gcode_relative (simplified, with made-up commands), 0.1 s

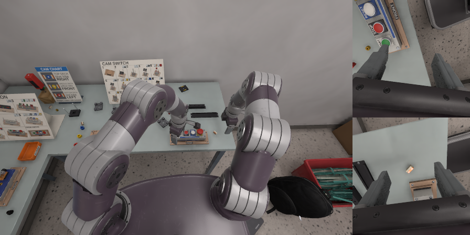R 449 -359 116, 1 0 -100, -100 10 -1, 80. L 392 -68 172, 0 0 -100, -83 55 0, 80. Base. Camera 14 -11 891, 56 -7 -82, -12 -99 0

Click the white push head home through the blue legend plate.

M2
